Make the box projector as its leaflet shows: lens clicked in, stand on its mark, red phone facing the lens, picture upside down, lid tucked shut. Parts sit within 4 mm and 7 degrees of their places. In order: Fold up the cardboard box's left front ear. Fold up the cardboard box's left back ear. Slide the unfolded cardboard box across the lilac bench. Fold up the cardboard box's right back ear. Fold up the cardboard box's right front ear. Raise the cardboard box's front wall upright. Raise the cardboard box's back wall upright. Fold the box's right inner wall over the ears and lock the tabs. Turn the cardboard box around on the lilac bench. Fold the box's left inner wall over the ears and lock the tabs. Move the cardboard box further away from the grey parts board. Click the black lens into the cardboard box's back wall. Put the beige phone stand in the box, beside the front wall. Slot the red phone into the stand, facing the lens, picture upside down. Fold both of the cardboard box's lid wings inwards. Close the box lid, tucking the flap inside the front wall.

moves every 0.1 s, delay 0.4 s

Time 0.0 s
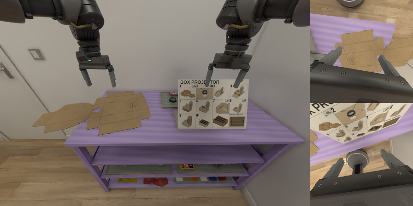C534 R575549355500600500599500489110e579490292 L441551362500600500401500511110e422486301 E506534

hold
R500498500 L500498500
R500494500e500494500 L500494500e500495500
R500489500e501488500 L500489500e499488500
R500483499e502482500 L500483499e498482500
R500478499e499479500 L500478499e500479500
R500473500e495477500 L500473500e503476499
R500472500e494476500 L500473500e504476499
R500474500e495477500 L500474500e503477499
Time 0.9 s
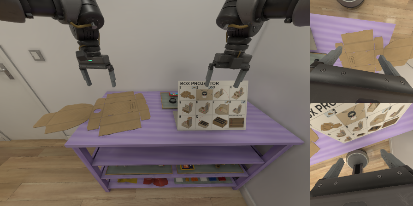C534 R575549355500600500599500489110e578489292 L441551362500600500401500511110e422486301 E506534

R500476500e498478500 L500476500e502477500
R500477500e499478500 L500477500e501477500
R500479500e502478500 L500479500e499478500
R500479500e501478500 L500478500e499478500
R500478500e500478500 L500478500e500478500
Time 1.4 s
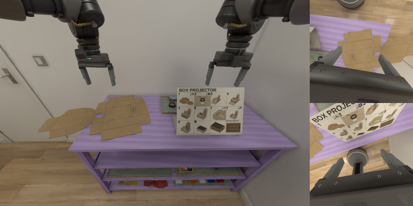C534 R575547355500600500599500489110e576489292 L441549362500600500401500511110e423486301 E506534

R500478500e500478500 L501478500e500478500
R500478500e501478500 L500478499e499478500
R500478500e501478500 L500478499e499478500
R500478499e500478500 L500478500e500478500
R500478499e501478500 L500479500e500479500
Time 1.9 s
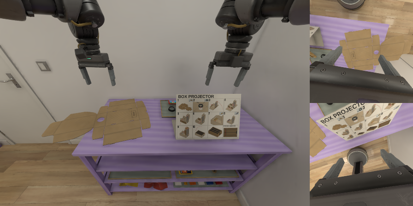C534 R575547355500600500599500489110e576489292 L441549362500600500401500511110e423486301 E506534

R500478500e500478500 L500478500e500479500
R500478500e500478500 L500478500e500478500
R500478500e500478500 L500478500e500478500
R500478500e501478500 L500478500e500478500
R500480500e503478500 L500480500e498479501
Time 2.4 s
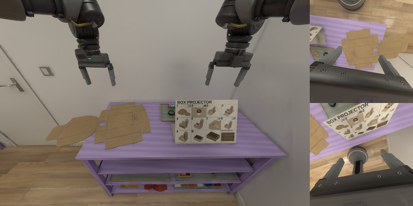C534 R575547355500600500599500489110e576489292 L441550362500600500401500511110e423486301 E506534

R500484500e508479501 L500484500e494480502
R500490500e507487501 L500490499e495487501
L500496500
hold
hold
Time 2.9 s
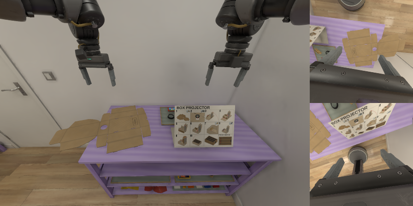C534 R575548355500600500599500489110e578489292 L441551362500600500401500511110e422486301 E506534

hold
hold
B500500501
B500500505
B500500514
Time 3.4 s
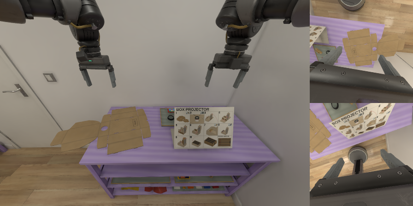C534 R575549355500600500599500489110e578490292 L441551362500600500401500511110e422486301 E506534

R500500500 B500500524
R498500500 L497500499 B500500534
R497499500 B500500542
B500500551
B500500557
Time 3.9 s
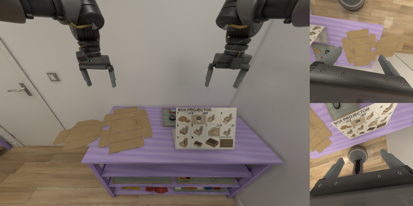C534 R575549355500600500599500489110e578490292 L441551362500600500401500511110e421486301 E506534

R499500499 B500500564
B500500570
R498499500 L498500499 B500500574
B500500578
B500500580
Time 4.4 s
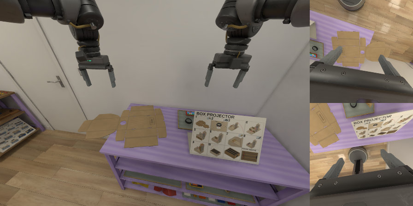C534 R575549355500600500599500489110e578490292 L440551362500600500401500511110e421486301 E506534

B500500581
B500500581
B500500580
B500500578
B500500575
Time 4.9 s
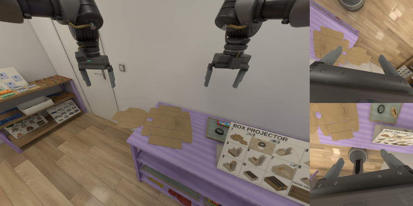C534 R575549356500600500599500489110e578490292 L440552362500600500401500511110e421486301 E506534

B500500571
B500500565
B500500559
R502500499 L502499499 B500500552
R502500499 L502499500 B500500543
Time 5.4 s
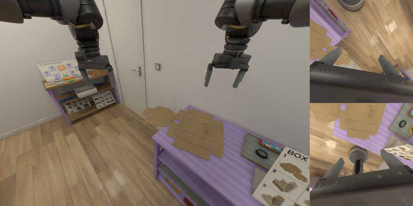C534 R575549356500600500599500489110e578490292 L440551362500600500401500511110e421486301 E506534

R502500499 L502499500 B500500535
B500500526
R502500499 L502500500 B500500517
R503500499
B505500501
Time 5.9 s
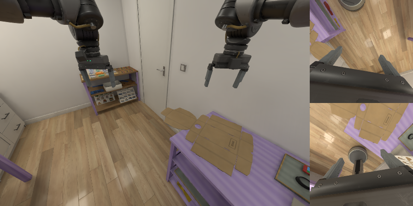C534 R575549355500600500599500489110e578490292 L440551362500600500401500511110e421486301 E506534

R502500500 L502499500 B516500499
B528500500
B539500500
B549500500
B555500500
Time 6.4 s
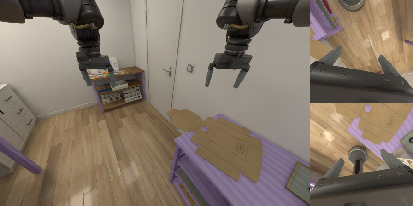C533 R575548355500600500599500489110e579490294 L441551362500600500401500511110e421487303 E506534

B559500501
B562500501
B560500501
B557500501
B551500500
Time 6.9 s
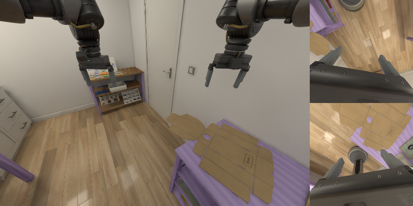C534 R575549355500600500599500489110e579490292 L441551362500600500401500511110e422486301 E506534

B543500500
B533500500
B521500500
B510500500
B502500495
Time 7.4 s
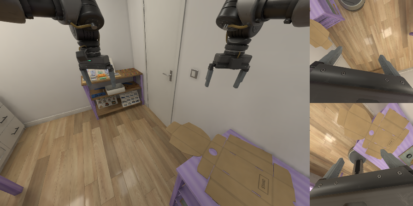C534 R575549355500600500599500489110e578490291 L441552362500600499401500511110e422486300 E506534

B499500485
B499500472
R503501500 L503500501 B500500460
B500500449
R504501501 L504500502 B500500441
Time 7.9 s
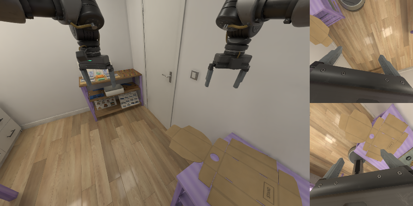C534 R575549355500600500599500489110e578490293 L441551362500600500401500511110e421487301 E506534

L503499499 B500500433
R501498497 B500500428
B500500425
B500500423
B500500422
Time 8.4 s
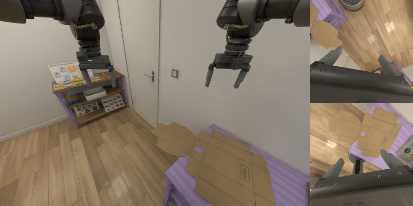C534 R576549355500600500599500489110e579490291 L441551362500600500401500511110e422486301 E506534

B500500424
B500500430
B500500435
B500500442
B500500451
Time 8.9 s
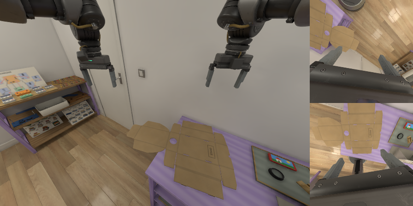C534 R576549355500600500599500489110e579489291 L441551362500600500401500511110e422486301 E506534

R498500500 L498500500 B500500461
B500500473
R498500500 B500500485
R497499501 L497500499
hold
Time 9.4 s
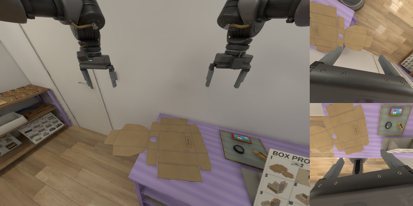C534 R576549355500600500599500489110e579490292 L441551362500600500401500511110e422486301 E506534

hold
hold
hold
hold
E493505
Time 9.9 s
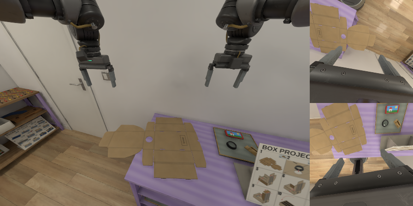C534 R575549355500600500599500489110e579490292 L441551362500600500401500511110e422486301 E506534

E472521
E444542
E424557
E424557
E447540
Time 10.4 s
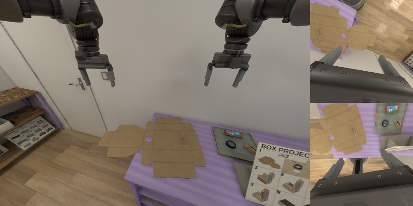C535 R571548358500600500600500493110e576489295 L436551360500600500400500507110e419486299 E504535

hold
hold
hold
hold
hold
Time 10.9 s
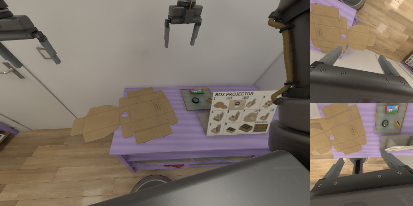C549 R526543376500600500597500525110e551484317 L398546334500600500403500475110e401481271 E485550

hold
R501504496500493500460 L510502502501504499490e502497499
R502509492501484500460e523491495 L522505505501510498500e503497498
R504518486501473500460e537489493 L539509509502517497500e503499501
R506528482502465501470e543494497 L552513512503522496500
R506541480502460501500 L560520514504525495500
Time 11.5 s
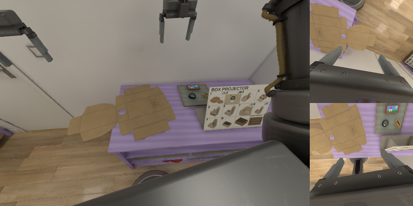C550 R525544375500600500596500528104e552484318 L398546334501600500403501476110e401481270 E485550

R505551481502460500500e543516514 L561526515504526494500
R503559483501463500500e536525522 L558532516504526494500
R502563484501467500500e529531525 L556538515505525495500
R502564486501471500500e523537526 L553542514505524495500
R503564487501474499500 L552545512505522496500
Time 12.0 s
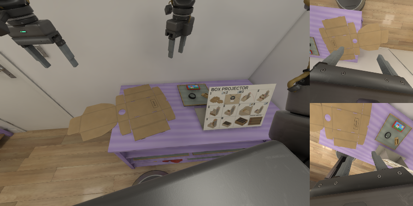C550 R527560367499600503563498578060e571484319 L423554340508600503401507514100e402483274 E485550

R504565488501476499500 L549548512506521496500
R503565489501478500500e508541524 L546550511506520496500
R502565489501480500500e506545524 L543553511506519496500
R502565490501481499500e500543521 L543554511506518497500
R502565491501482499500e497545519 L541555510506517497500
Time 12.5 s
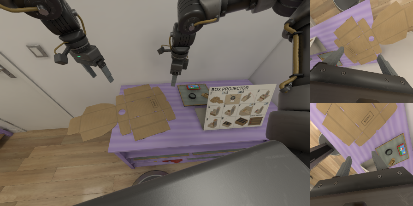C550 R529593360499600504516496599060e581501331 L450576347517598506416511553100e405494288 E485550

R502565491501482500500e499552518 L539556510506517497500
R502565492501484500500e503560516 L536558509506516497500
R502565493501487500500e502559512 L536560509506515498500
R502562495501491500500 L534560509506514498500
R501556497501494500500 L533560508506514498500
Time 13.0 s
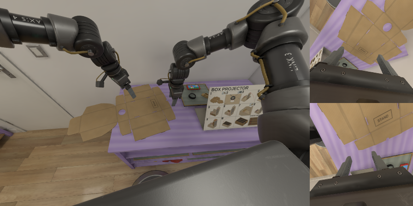C550 R530627355498600505482494598060e582525342 L472603352525597508437509577100e414511302 E485550

R500543498e497536503 L530561507506513499500
R499528499e501530500 L526561507506511499500e522555512
R500514500e503518499 L519560505504508499500e515558508
R500506500 L511559503503505499500e509561505
R500501500 L503547501e505547501
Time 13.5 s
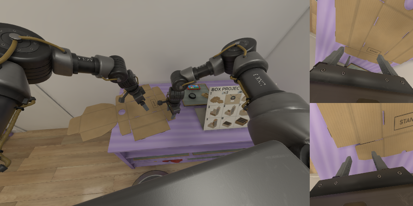C550 R530657352498600506467494594060e581550346 L489633356530595510459503591100e428534312 E485550

L500535500
L499525500
L500521500
L500516500
L499512500
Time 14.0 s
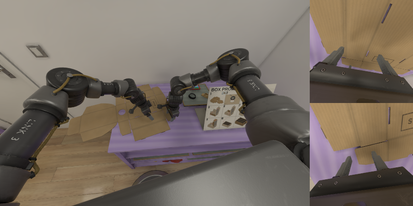C550 R530661352498600506467493594060e582556346 L495659357533594511467500594100e433559314 E485550

L499510500e501512499
L499508500e500513499
L499508500
hold
hold
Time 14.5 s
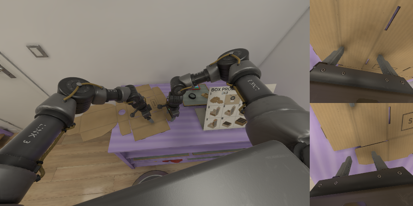C550 R530661353498600506467493594060e581556346 L495666357533594511467500594100e434566313 E485550

hold
hold
R499501502
hold
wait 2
R499506503
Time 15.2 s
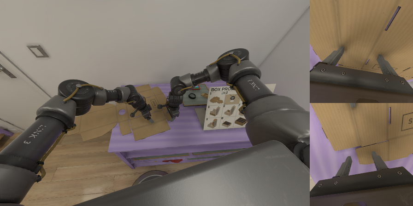C550 R530661353498600506467493594060e581556347 L495666358533594512467500594100e434567314 E485550

R498511506
R498513505
R498512504
R499511503
R499509504
R498505506
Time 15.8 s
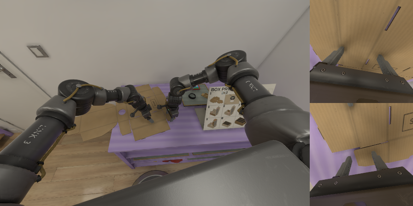C550 R530664354498600506467493594060e580558347 L495666358533594512467500594100e434567314 E485550

R497502507
R497502509
R498501508
R498498507
R498493506
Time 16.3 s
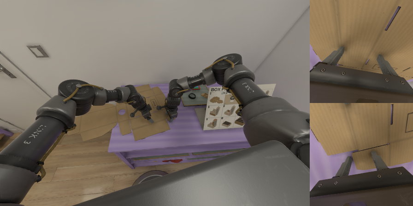C550 R529667356498600506467494594061e578561347 L495666358533594512467500594100e434567314 E485550

R498488506
R498485506
R497483507
R496481509
R495478513503501501500
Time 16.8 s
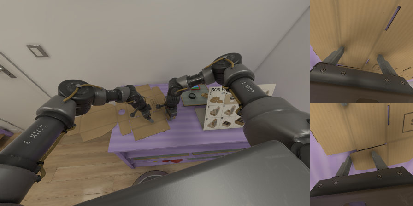C550 R529665357498600505467494594061e578559347 L495666358533594512466500594100e434567314 E485550

R494477516505501502500e502480500
R492475520508500503500e503480499
R491474525510500503500
R489474531512501504500
R487475537512501505500
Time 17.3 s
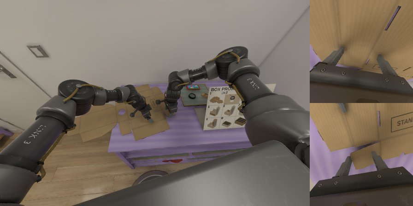C550 R527655360498600508467492594061e579552347 L495666359533594512466500594099e434567314 E485550

R485482543512501505500
R484490548510501504500
R484503551e480505504
R485516550
R487528545500500499500
